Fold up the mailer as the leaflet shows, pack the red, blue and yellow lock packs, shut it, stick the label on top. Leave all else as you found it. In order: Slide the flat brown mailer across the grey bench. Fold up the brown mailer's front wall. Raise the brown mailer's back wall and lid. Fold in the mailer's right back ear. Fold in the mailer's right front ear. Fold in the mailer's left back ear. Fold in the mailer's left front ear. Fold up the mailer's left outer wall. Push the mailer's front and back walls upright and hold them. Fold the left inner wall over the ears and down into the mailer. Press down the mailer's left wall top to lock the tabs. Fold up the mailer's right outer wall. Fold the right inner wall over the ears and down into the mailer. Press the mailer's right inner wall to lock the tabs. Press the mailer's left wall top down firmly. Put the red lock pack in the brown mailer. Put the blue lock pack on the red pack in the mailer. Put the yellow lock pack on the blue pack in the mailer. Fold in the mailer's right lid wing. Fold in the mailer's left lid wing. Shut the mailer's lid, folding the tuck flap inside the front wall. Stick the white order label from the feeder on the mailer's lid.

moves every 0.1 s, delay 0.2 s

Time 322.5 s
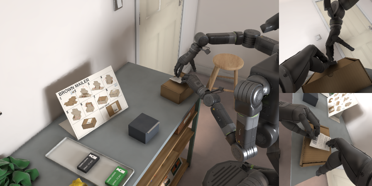C537 R570739624510599504407511464096t515487623i521606624m504606625r488607621l472603603e664689643 L570738603457548576536587466000t515461624i521451625m504447624r488446621l472451609e630764492

R513505491500500499500
R513505490 Lt503491497i500504498
R513504489 L500499500t503490497i500505498
R514504490m503497502
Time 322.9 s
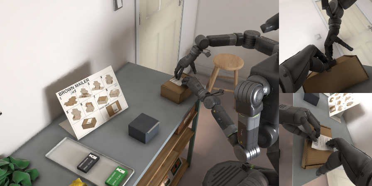C537 R573740621508600504407509464096t515487623i521606624m502609624r488607621l472603603e667690645 L570740603457548576536587466000t515461624i521451625m504448624r488446621l472451609e631764491

R510503493m503496502
Rm503495502
Rm503494502 Lt503491497
Rm503494502 Lt502492497i499504498
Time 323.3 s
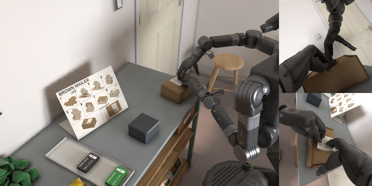C537 R576740618508600504407509464096t515488623i521606624m503609625r488607621l472603603e669690646 L570740603457548576536587466000t515461624i521451625m504448624r488446621l472451609e631764491

R503504499m503493502 Lt502490496
R502504500 Lt501495498i500502499
R500505502m502494501 L500498500t500499500i501500500
R498506503 L499497500499500500500t500501500i500498500m500499500r500499500l500499500
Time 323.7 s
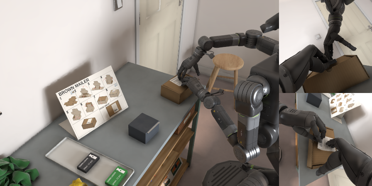C537 R576740618508600504407509464096t515488623i521606624m504608625r488607621l472603603e669690646 L570740603457548576536587466000t515462624i521451625m504448624r488446621l472451609e631764491

R498507504m500494501 Lt500501500i500497501m500498500r500498500l500498500
R499507504 L499498501499500499500t500501499i500496501m500497500r500497500l500497500
R500507504 L499498501t500501499i500495501m500496500r500496500l500496500e493501499
Rm498498502 Lt500507500i500486502m500492501r500493500l500490500
